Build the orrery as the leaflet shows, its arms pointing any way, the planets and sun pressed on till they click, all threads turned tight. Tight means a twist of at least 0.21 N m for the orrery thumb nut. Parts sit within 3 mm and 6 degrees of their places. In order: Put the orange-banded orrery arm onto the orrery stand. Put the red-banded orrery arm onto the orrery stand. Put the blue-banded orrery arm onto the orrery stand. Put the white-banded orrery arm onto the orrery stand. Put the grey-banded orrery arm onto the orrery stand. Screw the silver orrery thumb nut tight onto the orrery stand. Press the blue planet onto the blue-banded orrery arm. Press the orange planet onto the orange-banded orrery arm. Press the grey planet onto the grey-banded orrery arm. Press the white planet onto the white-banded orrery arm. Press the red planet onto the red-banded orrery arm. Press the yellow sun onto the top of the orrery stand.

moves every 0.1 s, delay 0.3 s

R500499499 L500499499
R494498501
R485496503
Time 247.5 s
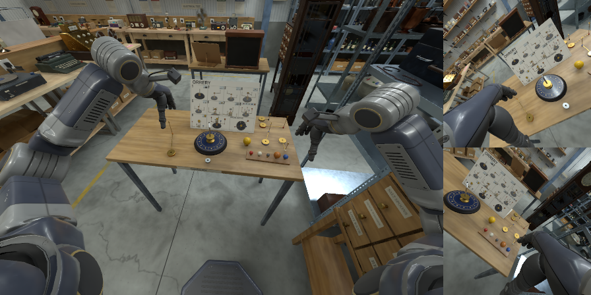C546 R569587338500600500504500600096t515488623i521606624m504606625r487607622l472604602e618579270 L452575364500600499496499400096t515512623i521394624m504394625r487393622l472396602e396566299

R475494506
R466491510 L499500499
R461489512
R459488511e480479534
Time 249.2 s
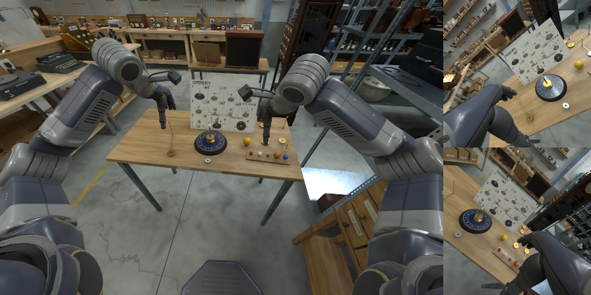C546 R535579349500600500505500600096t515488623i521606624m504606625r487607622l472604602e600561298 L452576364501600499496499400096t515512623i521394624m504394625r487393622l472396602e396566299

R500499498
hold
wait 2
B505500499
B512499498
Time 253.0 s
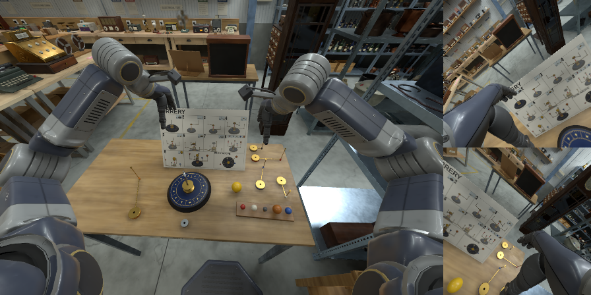C546 R535579349500600500505500600096t515488623i521606624m504606625r487607622l472604602e601561298 L452576364501600499496499400096t515512623i522395624m504394625r488398622l472397603e396566299

Li501500500r501505472
Ll501500484
Ll501500498
L498504496500503500500t500492501i500511501m500508500r500500499l500499497
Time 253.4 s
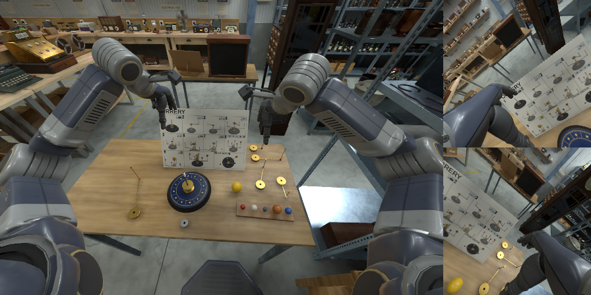C546 R535579349500600500505500600096t515488623i521606624m504606625r487607622l472604602e601561298 L452576364501600499496499400096t515512623i523394624m506394625r489460572l479463570e396566299

L493512489500507500500t500488501i500515501m500512500l500499497
L487522482500511500500t500488501i500514500m500512500
L483530477500515500500t500488500i500510500m500512500
L482534475500518500500t500494500i500505500m500505500
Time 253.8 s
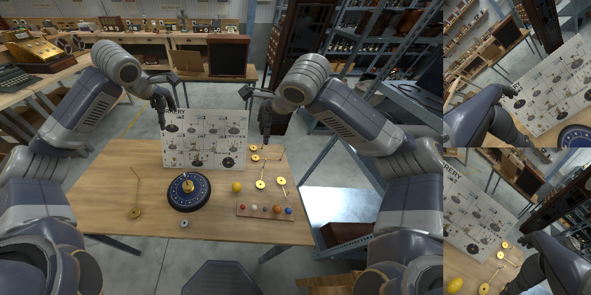C546 R535579349500600500504500600096t515488623i521606624m504606625r487607622l472604602e600561297 L451577363500600499492499400093t515508624i524401626m506398625r490460567l479461561e395567298

L483534475500519500500t500494500m500505500e487534463
L484533476500519500500t500496500i500502500m500501500e490531462
L484531476500518500500t500488500i500506500m500506500r500500498l500500498
L484530476500518500500t500497500i500502500m500502500r500500499l501500500
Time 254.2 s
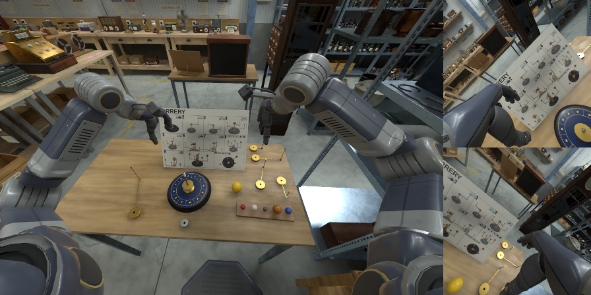C546 R535579349500600500504500600096t515488623i521606624m504606625r487607622l472604602e601561298 L444591353500600499469500405068t515495624i524414625m506410625r490460566l479461560e389581286

L483529476500519500500t500501500i500498500l500500501
L483528476500519500500t500505500r500500501l500500501
L483526476500518500500i500498500
L484525476500518501500
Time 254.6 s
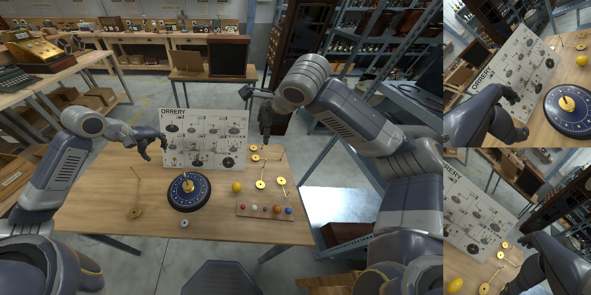C546 R535579349500600500504500600096t515488623i521606624m504606625r487607622l472604602e601562298 L436605343501600500444500417057t515488624i524417625m506414625r490460565l479461559e386595270

L484525476500519501500
L484524476500519500500e503508480
L484522476499519500500
L484520476500519501500
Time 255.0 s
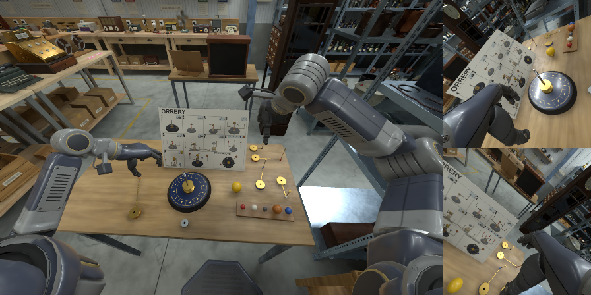C546 R535579349500600500504500600096t515488623i521606624m504606625r487607622l472604602e601562298 L429617333500600500423501436063t515492624i524414625m506414625r490460566l478461560e388604256

L484520476500518501500
L484519476500518500500
L484518476500519500500
L484517476499519501500
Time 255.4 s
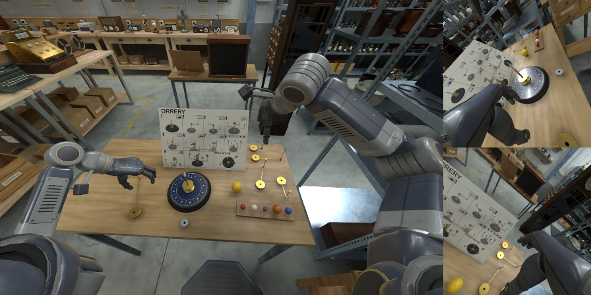C546 R535579349500600500504500600096t515488623i521606624m504606625r487607622l472604602e601561298 L422627323501600500408501460063t515492624i524414625m506414625r490460566l478461560e390607247

L484516476499518501500e497496491
L487514479500517500500e495493491
L490512484500514500500e492489492
L494508489500509501500e492489495
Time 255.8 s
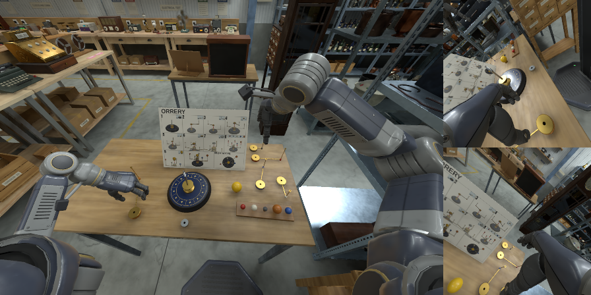C546 R535579349500600500504500600096t515488623i521606624m504606625r487607622l472604602e601561298 L414635313500600500401500488063t515492624i524414625m506414625r490460566l478461560e391608242

L498503495e495494498
hold
hold
hold
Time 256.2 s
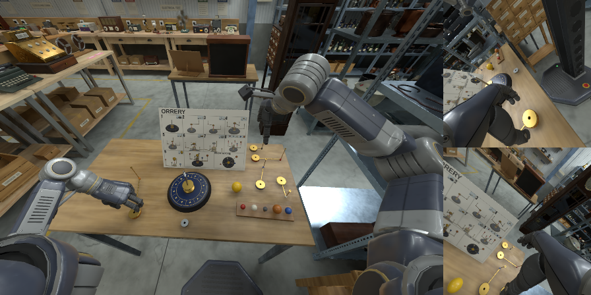C546 R535579349500600500505500600096t515488623i521606624m504606625r487607622l472604602e601561298 L410640307500600500400500505063t515492624i524414625m506414625r490460566l478461560e388605238

hold
hold
L501499498
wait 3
L502509501
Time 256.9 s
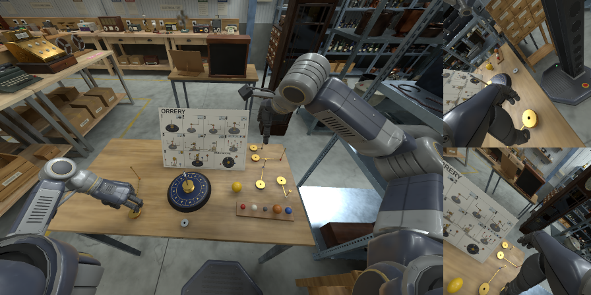C546 R535579349500600500504500600096t515488623i521606624m504606625r487607622l472604602e601561298 L410639307500600500400500505063t515492624i524414625m506414625r490460566l478461560e388604238

L502519502
L502524501
L501524499
L500520499
L501514499
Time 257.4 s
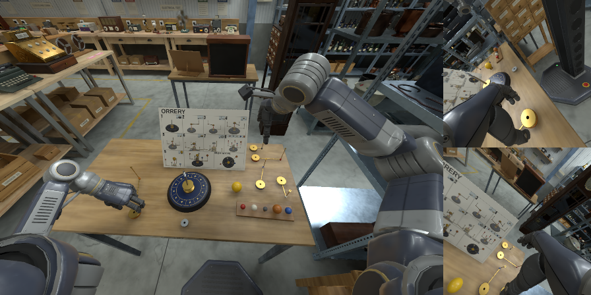C546 R535579349500600500504500600096t515488623i521606624m504606625r487607622l472604602e601561298 L411644307500600500400500505063t515492624i524414625m506414625r490460566l478461560e389606238

L500507499500500500500
hold
L501499499
hold
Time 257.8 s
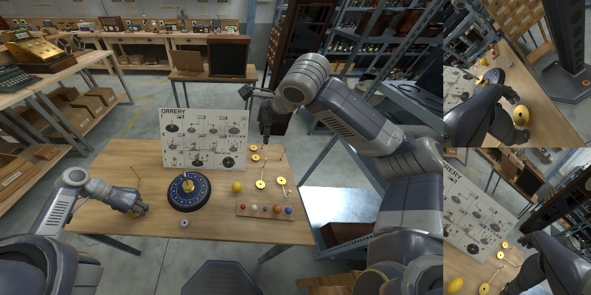C546 R535579349500600500505500600096t515488623i521606624m504606625r487607622l472604602e601561298 L411653307500600500400500505063t515492624i524414625m506414625r490460566l478461560e392609238

Lt500496500i500504500m500504500
Lt500495500i500505500m500505500
Lt500495500i500505500
Lt500496500i500505500m501505500
Lt500496500i500505500m501505500
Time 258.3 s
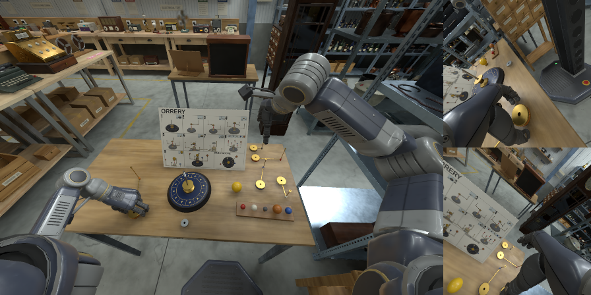C546 R535579349500600500504500600096t515488623i521606624m504606625r487607622l472604602e601561298 L411653307500600500400500505059t515490624i524416625m506416625r490460566l478461560e392609238

Lt500496500i500505500m500505500
Lt500496500i500505500m500505500
Lt500496500i500505500m500505500
Lt500501500i500505500m500505500
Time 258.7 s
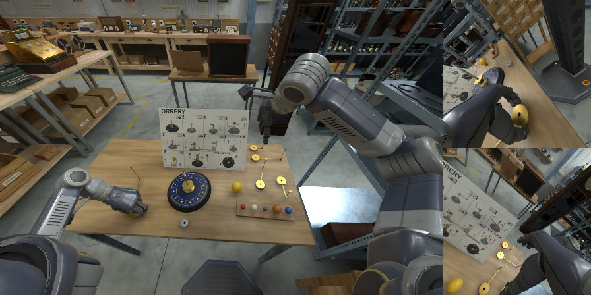C546 R535579349500600500504500600096t515488623i521606624m504606625r487607622l472604602e601561298 L411653307500600500400500505048t515485624i524423625m507422625r490460566l478461560e392609238

Li500501500m500505500
Lt500494499i499503499m500502499
Lt501480497i499507499m500505498r500499498l501500498
Lt502470493i499512497m499510496r500500497
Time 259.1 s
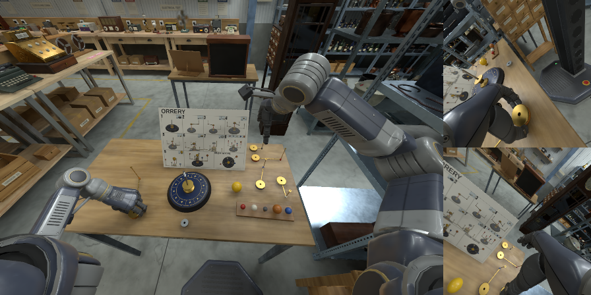C546 R535579349500600500504500600096t515488623i521606624m504606625r487607622l472604602e601561298 L411653307500600500400500505042t515485625i524427626m506427626r490460566l478461560e392609238

Lt502470492i499514497m499512496l501500497
L501497499t502471492i498516496m500515495r500500497
R501500499 L502487500500499500500r500500497l501500497
L505474501500496500500r500500497e494493501
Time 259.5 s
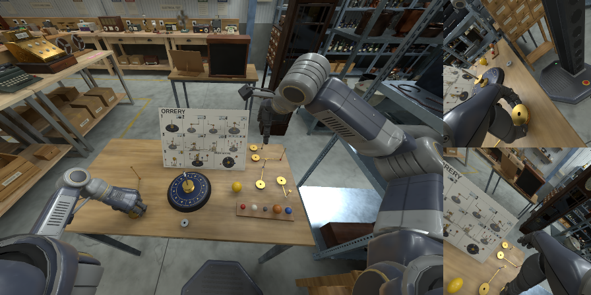C546 R535579349500600500504500600096t515488623i521606624m504606625r487607622l472604602e601561298 L411653307500600500400500505038t515481624i524427625m506427625r490460564l479461558e392609238

L513464505501491500500t503471492r500500497l500500498e494493502
L521458509501488500500r500499497l500500498e495495505
L527457512500486500500e495495511
L530458514500486500500r500499498l500499498e494494515
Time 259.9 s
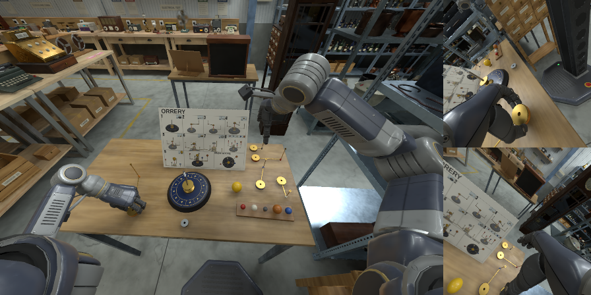C546 R535579349500600500504500600096t515488623i521606624m504606625r487607622l472604602e601561298 L412648308500600499400500502038t515481624i524428625m507428625r490460561l479461555e391608238

L533460515500488500500e494493520
L535463516500489500500e493490525
L537466516501489500500r499499499l500499499e493488528
L538468517501490500500e494487533
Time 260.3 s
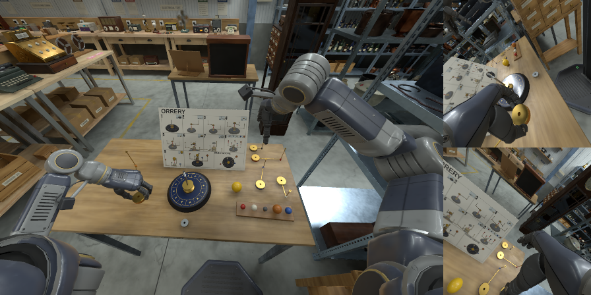C546 R535579349500600500505500600096t515488623i521606624m504606625r487607622l472604602e601561298 L424628314500600500402500480038t515481624i524428625m507428625r490459558l479460553e388605242

L540472518500491499500e496486538
L542476520500491499500r500499499l500499499e499484541
L543482520501492500500e504485542
L542489519501494500500e508488540
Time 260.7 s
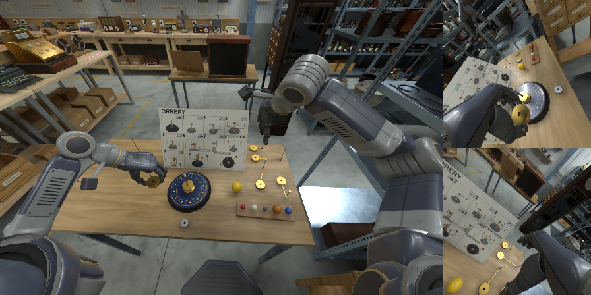C546 R535579349500600500505500600096t515488623i521606624m504606625r487607622l472604602e601562298 L440613322500600500406500466038t515481624i524428625m507428625r490458557l478459552e385600254

L534498515501496499500e509494529
L523504510500497499500
L511504504
hold
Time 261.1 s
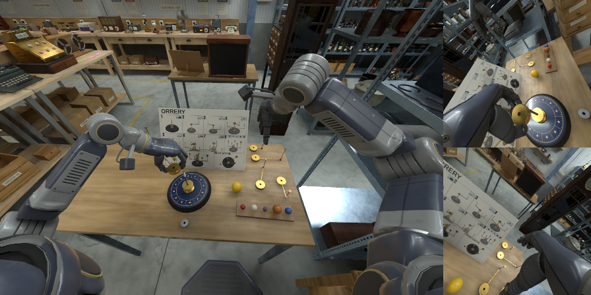C546 R535579349500600500505500600096t515488623i521606624m504606625r487607622l472604602e601561298 L459607331500600500410500456038t515481624i524428625m507428625r490458556l478458551e386594272

L499499499501500500500
hold
L500500499
L501506499
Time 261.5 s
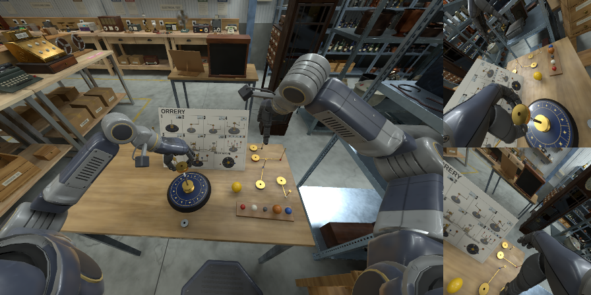C546 R535579349500600500505500600096t515488623i521606624m504606625r487607622l472604602e601561298 L463609333500600500411500455038t515481624i524428625m507428625r490458556l478458551e389593277

L501512499t504471492r500499500
L500514499
L500514499
L500519499
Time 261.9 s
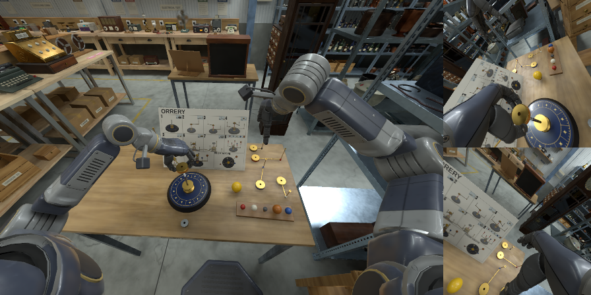C546 R535579349500600500504500600096t515488623i521606624m504606625r487607622l472604602e601561298 L463611333500600500411500455038t515481624i524428625m507428625r490458556l478458551e389594276

L500525498
L500530498e505515487
L500533499e505514486
L501532499
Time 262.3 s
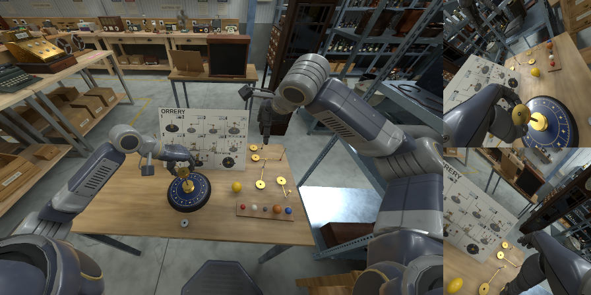C546 R535579349500600500504500600096t515488623i521606624m504606625r487607622l472604602e601561298 L463619333500600500411500455038t516481624i524428625m507428625r490457556l478458551e390599273

L501530499
L500522499
L500514499
L500506498
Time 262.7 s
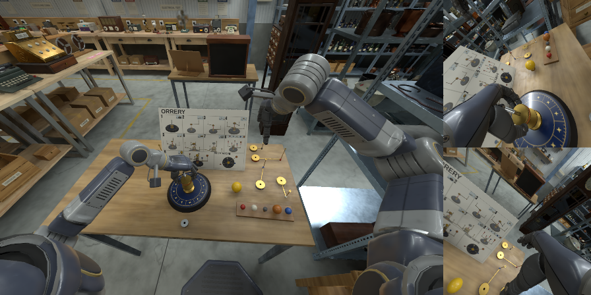C546 R535579349500600500505500600096t515488623i521606624m504606625r487607622l472604602e601562298 L463634333500600500411500455038t516481624i524428625m507428625r490457556l478458551e393606267

Lm499513496
hold
hold
L500500499
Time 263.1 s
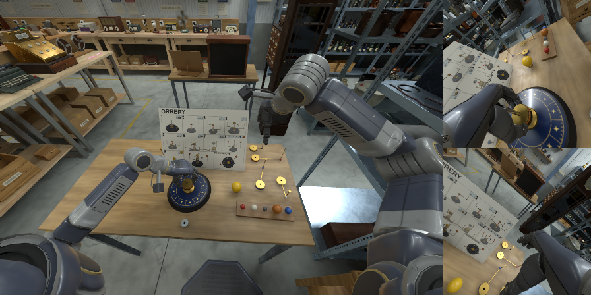C546 R535579349500600500504500600096t515488623i521606624m504606625r487607622l472604602e600562298 L463639333500600500411500455038t516481624i524428625m506428625r490457556l478458551e394609264

Ri501500500r500492501l500499501
Ri502500500m501500500r500462496l502480507
R500499499m502500500r502437471l505448498 Lt502470491
Ri502500500m502500500r502446450l507437471
Rr502473451l505458452
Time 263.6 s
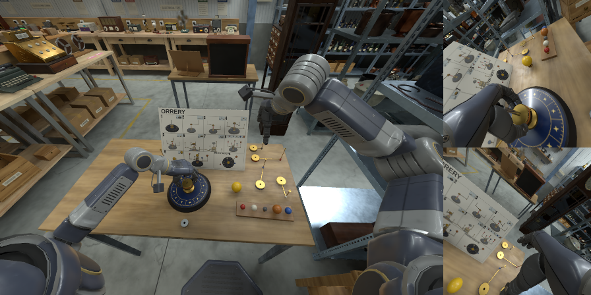C546 R535579349500600500504500600096t515488623i521606624m504606625r487605622l472604602e600562298 L463639333500600501411500455038t516481624i524428625m505429625r490457556l478458551e395609264

Rr501495472
Rl500500482
hold
R502495504t500508501i500489501m500492500r500500499l501500498 L500501499t500485497i499508498m500507498
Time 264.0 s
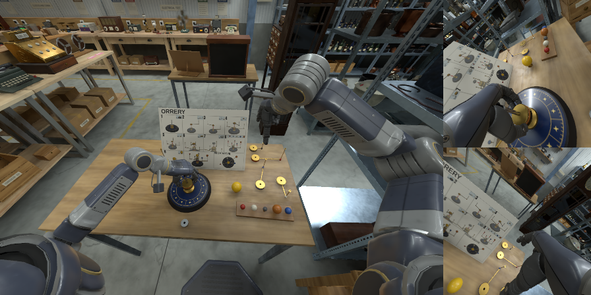C546 R535579349500600500505500600096t515488623i524605624m506606625r489540576l479538579e600562298 L463639333500600501411500455038t516481624i524428625m505428625r490457556l478458551e395609264

R505486512500499500500t500512501i500485501m500488500 Lt500500501i500501500m500501500
R509477523500497500500t500512501i500487500m500488500 Lt500501500i500498500m500499500
R514472534500496500500t500512500i500491500m500488500 Lt501502500i500497500m500497500
R516475541500495500500t500506500m500495500 L499493500t501502499i500496500m500496500
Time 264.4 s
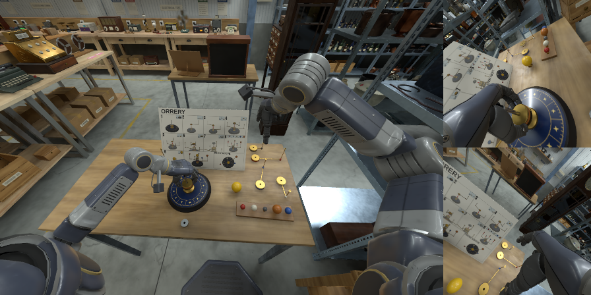C546 R535578350500600500505500600096t515489623i524603625m506605625r490540567l479538561e600561298 L463639333500600501411500455038t515481624i524428625m505428625r490457556l478458551e395609264

R517482545501494500500t500506500m500495500e491488506 L499482500t500506500i500493500m500492500r500501502l500501501
R517498544501494500500t500504500m500499500e494496504 L500471499t500507500i500492500m500491500r500500504l501503503
R516519539501493500500t500513500i499494500m500494500r500501498l500501498 L500462498t500504500m501493500r500501504l500501504
R513537529501492500500t500503500i500499500m500498500r500500499l500501499 L501458498t500501500r500503504l500501503
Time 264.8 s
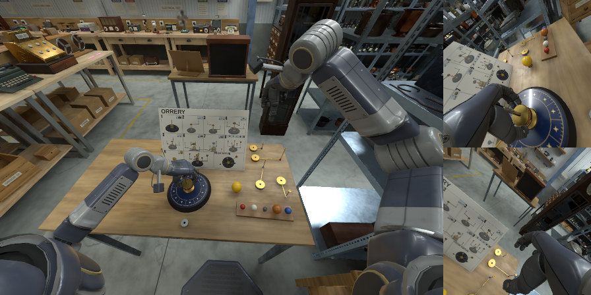C546 R540568364500600499499501600069t515504624i524587626m506590625r490540566l479539560e597556300 L463638333500600501411500455044t516485625i524425625m505425626r490457556l478458551e394609264

R508549518501491500500t500511499i500494499m500493499r500500498l500501498 L501458499r500502504l501501505e491478522
R504554509501490500500t500494500i500503500m501500500r500500501l500500501 L497459495r500502504e489477516
R501555503501488500500m500501500 L489461488r500500502l501500504
R499554498501487500500i500504500e505533490 L480465479r500500502l500500502
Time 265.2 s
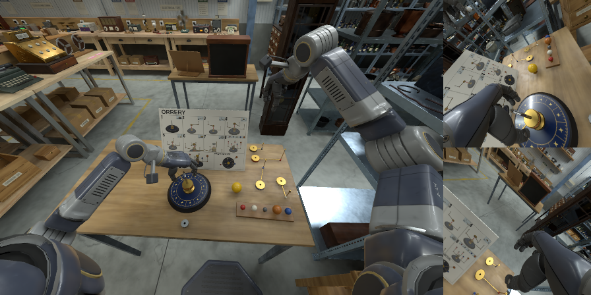C546 R547575381500600499488501599056t515513624i523583626m506586625r490540565l479539559e595560302 L463624333500600500411500455058t515490624i524417625m506417626r490459560l478460555e392603270

R498554495501487500500t500497500e504532489 L473471472r500500502
R498554494501486500500e502532488 L471473469r500500502
R497554493500485500500e499531488 L472472470
R497553492500484500500e497528489 L476474475
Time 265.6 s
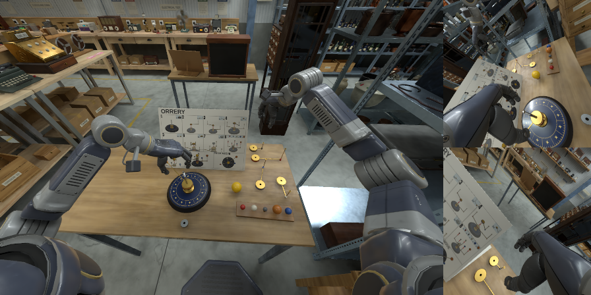C546 R548599384500600500471500596062t515508624i523586626m506585625r490540566l478539560e597574298 L458606328500600501411500455058t515490625i524417625m506416626r490460564l479461559e386594271

R497552491500483501500 L482481481
R498547491500484501500 L488489488
R498537493501487500500 L495495495
R498523495501491500500
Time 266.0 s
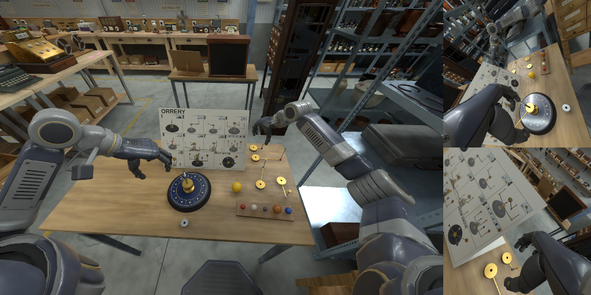C546 R547623382500600500449500586063t515508624i524586625m506586625r490540566l478539560e598587293 L446594316500600501411501455058t515490625i524417625m506416626r490460566l479461560e381590262

R499509497
hold
hold
hold
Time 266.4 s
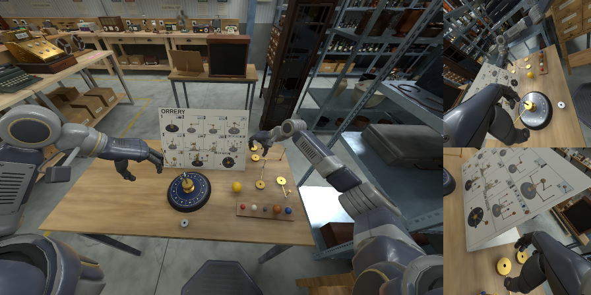C546 R545639379499600500433499575063t515508624i524586625m506586625r490540566l478539560e595596290 L443591313500600500411500455058t515490625i524417625m506416626r490460566l479461560e380589259

hold
hold
R501498499
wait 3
R501509501
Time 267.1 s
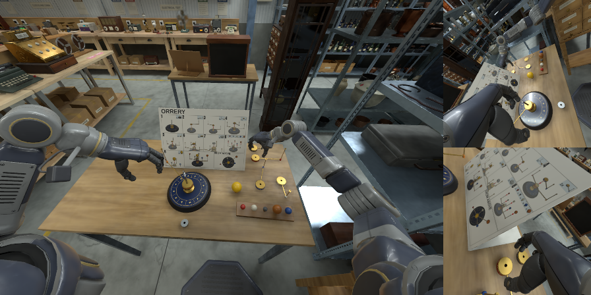C546 R545639379499600500433499574063t515508624i524586625m506586625r490540566l478539560e595596290 L443591313500600500411500455058t515490625i524417625m506416626r490460566l479461560e380589259

R502519503500500499500
R502525502e494505501
R501526499e495506499
R500521498
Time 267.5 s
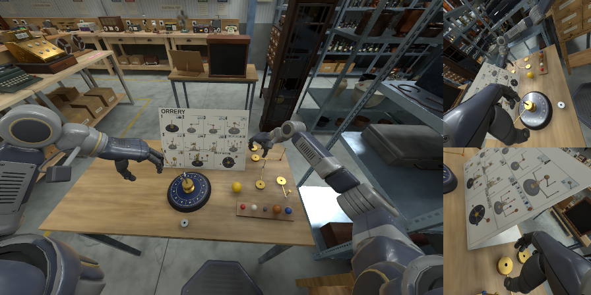C546 R546642380500600500433500574063t515508624i524586625m506586625r490540566l478539560e595596290 L443591313500600500411500455058t515490625i524417625m506416626r490460566l479461560e380589259

R500515499
R500507499
hold
hold
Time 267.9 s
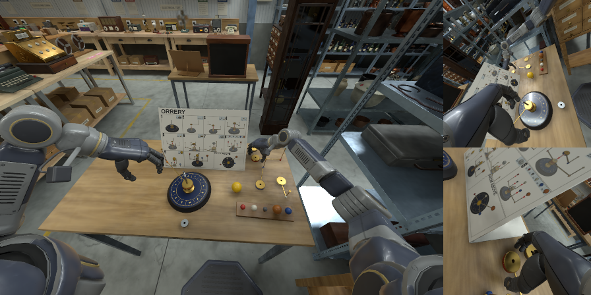C546 R546652380500600500433500574063t515508624i524586625m506586625r490540566l478539560e592599289 L443592313500600500411500455058t515490625i524417625m506416626r490460566l479461560e380589259

Rt500504500i500495500m500496500
Rt500505500m500495500
Rt500505500i500495500m500495500
Rt500504500i500495500m500495500
Rt500504500i500495500m500495500
Rt500504500i500495500m500495500
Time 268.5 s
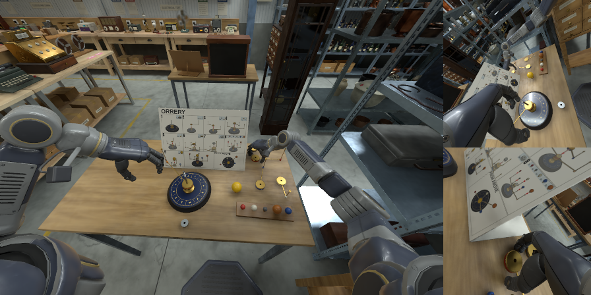C546 R546654380500600500433500574057t515510624i523582625m506583625r490540566l478539560e592600289 L443592313500600500411500455058t515490625i524417625m506416626r490460566l479461560e380589259

Rt500504500i500495500m500495500
Rt500504500i500495500m500495500
Rt500504500i500501500m500495500
Rt500499500m500495500
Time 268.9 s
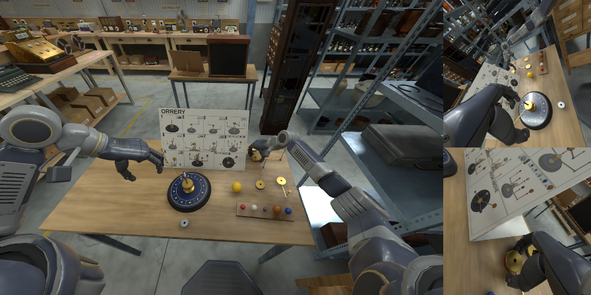C546 R546654380500600500433500574046t515515624i523577625m506577625r490540566l478539560e592600289 L443592313500600500411500455058t515490625i524417625m506416626r490460566l479461560e380589259

Rt500504499i500497499m500498499
Rt501516497i499491499m500494498r500500498l500500498
Rt502527494i499486498m500489496r500500497l501500497
Rt502529492i499486497m500487495
R500497499t502529492i499485497m500486495r500500497l501501497
